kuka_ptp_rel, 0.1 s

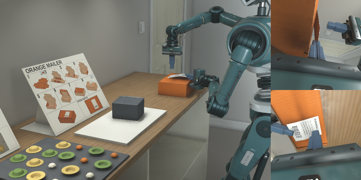R joints 108 29 -119 87 -72 73 -43, 514 -156 138, -1 -1 -100, 100 6 -1, 0. L joints 19 6 -72 100 -60 -44 -15, 417 -154 92, 85 -52 0, 0 -1 100, 0. Torso joints 456. Base. Camera -137 1731 548, 41 -87 -27, -90 -43 0

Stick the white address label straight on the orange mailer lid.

R: GRIP(0.3)
L: PTP_REL {A1 -0.01, A2 -0.02, A3 -0.01, A4 -0.09, A5 -0.07, A6 0.02, A7 0.08}
L: GRIP(0.4)
